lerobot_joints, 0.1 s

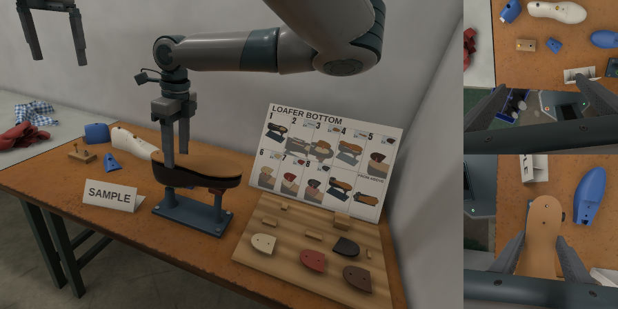R joints 57 45 -91 122 57 -82 1, 436 -203 183, 0 0 -100, 98 -21 0, 58. L joints 85 41 -91 114 85 -87 73, 547 180 376, 0 0 -100, 0 -100 0, 128. Torso joints 930. Base. Camera -114 -413 521, 87 10 -48, 16 -98 9
{"right_j1.pos": 56.9, "right_j2.pos": 45.5, "right_j3.pos": -91.0, "right_j4.pos": 121.8, "right_j5.pos": 56.9, "right_j6.pos": -81.8, "right_j7.pos": 0.9, "right_grip.pos": 45, "left_j1.pos": 84.9, "left_j2.pos": 40.5, "left_j3.pos": -91.1, "left_j4.pos": 113.8, "left_j5.pos": 84.6, "left_j6.pos": -87.4, "left_j7.pos": 73.5, "left_grip.pos": 100, "t1.pos": 930.3, "forward.pos": 0.0, "left.pos": 0.0, "turn_left.pos": 0.0}

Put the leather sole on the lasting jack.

{"right_j1.pos": 56.3, "right_j2.pos": 45.2, "right_j3.pos": -91.3, "right_j4.pos": 121.0, "right_j5.pos": 56.2, "right_j6.pos": -81.3, "right_j7.pos": 0.7, "right_grip.pos": 36, "left_j1.pos": 84.9, "left_j2.pos": 40.5, "left_j3.pos": -91.1, "left_j4.pos": 113.8, "left_j5.pos": 84.6, "left_j6.pos": -87.5, "left_j7.pos": 73.5, "left_grip.pos": 100, "t1.pos": 930.3, "forward.pos": 0.0, "left.pos": -0.1, "turn_left.pos": 0.0}
